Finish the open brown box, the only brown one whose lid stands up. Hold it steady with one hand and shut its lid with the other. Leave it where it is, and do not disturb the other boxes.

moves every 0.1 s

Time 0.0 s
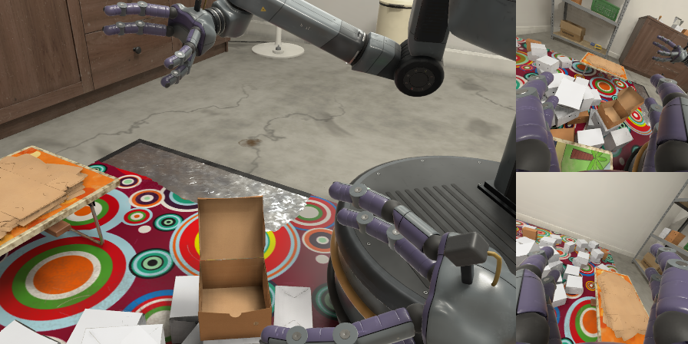C530 R445560472437507423428460556152t522413676i522587676m478587676r478413676e591579508 L518581340415519549542467585151t522588676i522412676m478412676r478588676e663566369

R500501500 L500501500
R500498500 L500498500
R500491500e500491500 L500491500e500491500
R500483500e500482500 L500483500e500482500
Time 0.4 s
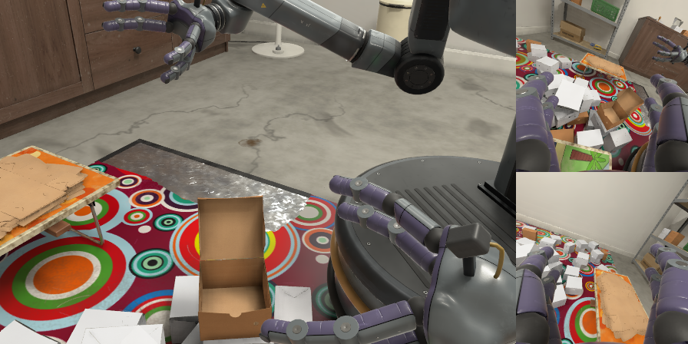C530 R445557472437507423428459556152t522413676i522587676m478587676r478413676e591578508 L518578340415519549542467585151t522588676i522412676m478412676r478588676e663565369

R500478500e500478501 L500478500e500478499
R500477500e499479502 L500477500e501479499
R500479500e499480501 L500478500e500480500
R500483501e500480499 L500483500e500480500
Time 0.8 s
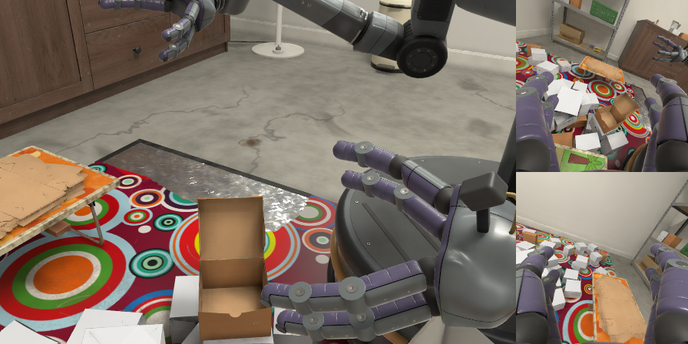C530 R445547472437507423428460556152t522413676i522587676m478587676r478413676e591568508 L518567340415519549542467585151t522588676i522412676m478412676r478588676e664556369

R500491500e501483498 L500491500e499483501
R500498500
hold
hold
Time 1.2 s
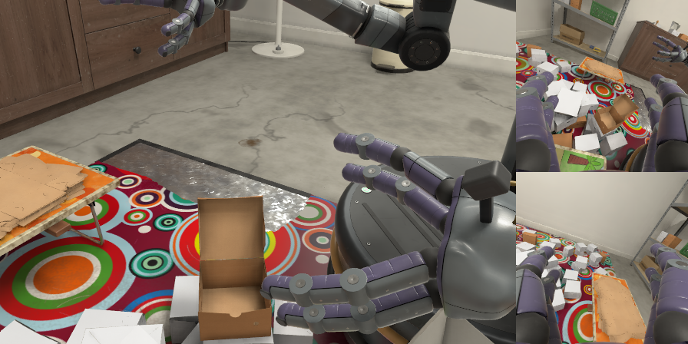C530 R445545473437507423428460556152t522413676i522587676m478587676r478413676e591564507 L518566340415519549542467585151t522588676i522412676m478412676r478588676e663551370

hold
hold
Le505496493
Le512491481
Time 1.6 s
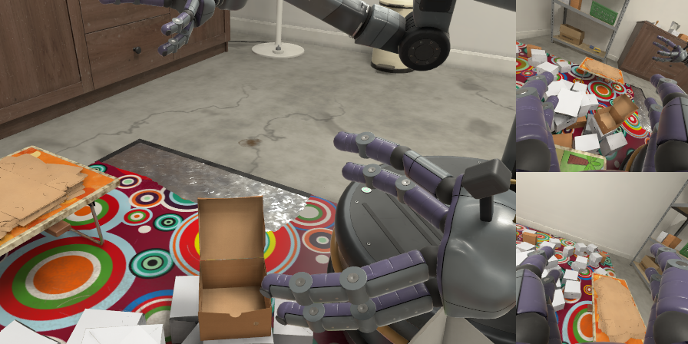C530 R445545473437507423428459556152t522413676i522587676m478587676r478413676e591564508 L518566340415519549542467585151t522588676i522412676m478412676r478588676e664551368

Le516486473
Le516484471
Le515483471
Le513483471
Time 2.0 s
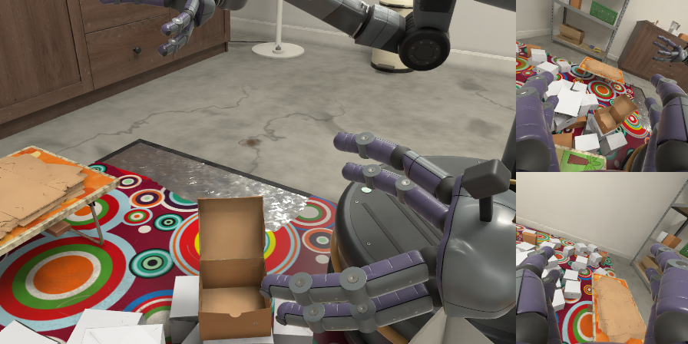C530 R445545473437507423428460556152t522413676i522587676m478587676r478413676e591564507 L518566340415519549542467585151t522588676i522412676m478412676r478588676e671544356

Le511482472
Le509481472
Le508481472
Le506481473
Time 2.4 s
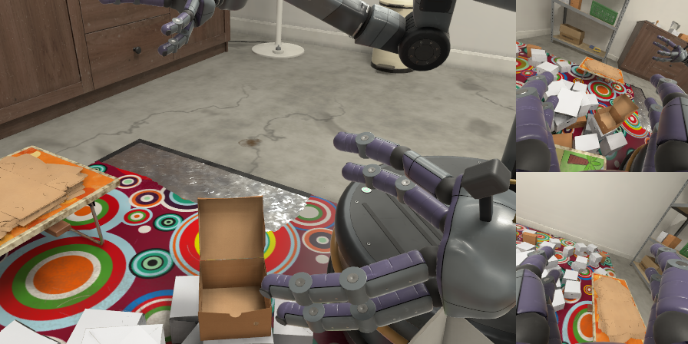C530 R445545473437507423428460556152t522413676i522587676m478587676r478413676e591564507 L518566341415519549542467585151t522588676i522412676m478412676r478588676e675536343

Le505481474
Le503480475
Le502480475
Le501481476
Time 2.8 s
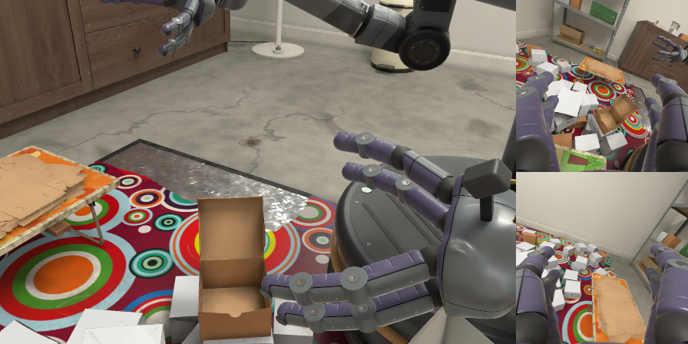C530 R445545473437507423428460556152t522413676i522587676m478587676r478413676e591564507 L518566340415519549542467585151t522588676i522412676m478412676r478588676e676527332

Le500482478
Le498482479
Le497482479
Le497483481
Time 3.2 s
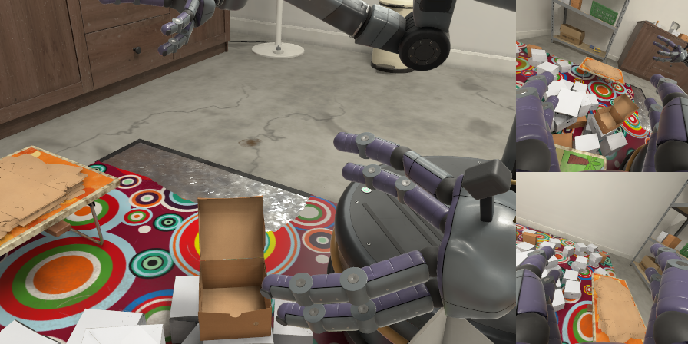C530 R445545473437507423428460556152t522413676i522587676m478587676r478413676e591564507 L518566340415519549541467585151t522588676i522412676m478412676r478588676e676519322

Le496484482
Le495484483
Le495485484
R504505498501500499500t500508500i500492500m500492500r500508500 L496504505499500500500
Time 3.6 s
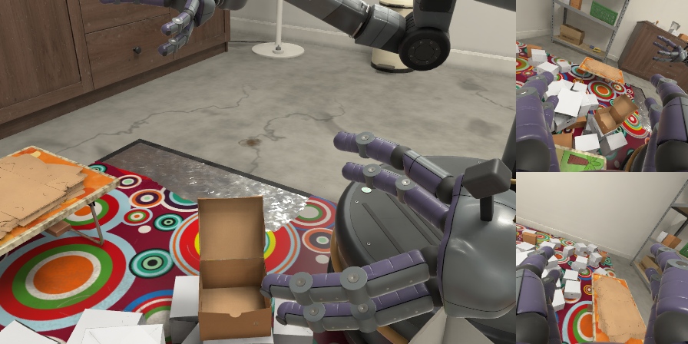C530 R445545472437507423428459556152t522413676i522587676m478587676r478413676e591564507 L518566341415519549541467585151t522588676i522412676m478412676r478588676e674512314

R510511496502499497500t500512500i500488500m500488500r500512500 L489510514498501499500e489503489
R516518494503497494500t500511500i500489500m500489500r500511500 L483515524497501498500e481505483
R521524492504496492500t500508499i500490499m500490499r500510499 L479520531495500497500e470498470
R521525492504497493500t500505500i500489500m500489500r500511500 L481521532495499497500e463490463
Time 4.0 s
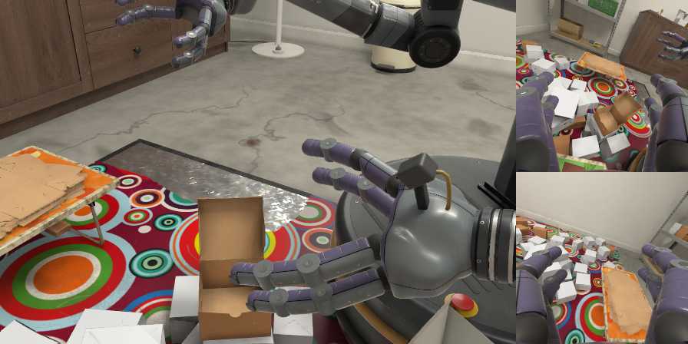C530 R452554470441517421422464551126t522427676i522572676m478572676r478428676e597563509 L510573352416524549541470586151t522588676i522412676m478412676r478588676e665514306

R518523493504497494500t500505500i500489500m500489500r500511500 L487520528495499497500e462485465
R516521494503497494500t500506500i500488500m500488500r500512500 L492520526495499496500
R514519495503497494500t500508500i500489500m500489500r500511500 L493518524496499497500
R511517496503498495500t500508500i500489500m500489500r500511500 L496516519496498497500
